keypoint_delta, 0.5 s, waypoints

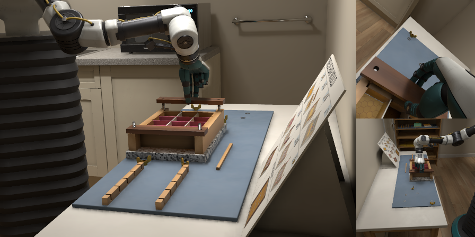R 25 274 1347, 1 100 1, 27 -1 96, 35, tips 15 22 124, 23 72 125, 6 72 125, -10 42 56, -22 42 51. Base. Camera 387, -1 24 97, 100 4 0

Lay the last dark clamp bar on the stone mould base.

R500512500504500514496500486t501517496i499491498m501492497r500499501l501498501 B500500500
